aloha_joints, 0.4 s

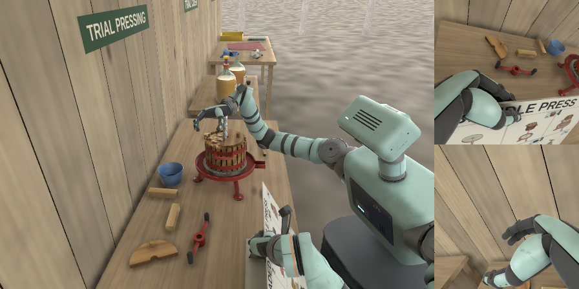R joints 66 69 10 105 105 -86 110, 600 -268 418, 33 88 -34, 94 -35 0, 55, tips 13 6 104, 20 73 105, 5 73 105. L joints 79 60 -30 109 129 -85 105, 511 54 249, -50 -74 -45, -83 26 49, 1, tips 13 -29 105, 21 -43 106, 5 -44 105. Torso joints 96. Base. Camera 735 553 816, -17 -86 -48, -98 21 -2
[1.384, 1.043, -0.516, 1.903, 2.252, -1.492, 1.830, 0.02, 0.013, -0.029, 0.105, 0.021, -0.043, 0.106, 0.005, -0.044, 0.105, 1.153, 1.209, 0.182, 1.835, 1.826, -1.494, 1.914, 0.68, 0.013, 0.006, 0.104, 0.020, 0.073, 0.105, 0.005, 0.073, 0.105, 0.096, 0.000, 0.000, 0.000]

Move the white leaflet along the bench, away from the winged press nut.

[1.479, 1.055, -0.508, 1.785, 2.324, -1.547, 1.811, 0.39, 0.013, -0.014, 0.105, 0.020, -0.063, 0.106, 0.005, -0.063, 0.105, 1.293, 1.219, -0.081, 1.940, 1.672, -1.579, 2.169, 0.69, 0.013, 0.005, 0.104, 0.020, 0.074, 0.105, 0.005, 0.073, 0.105, 0.097, 0.000, 0.000, 0.000]
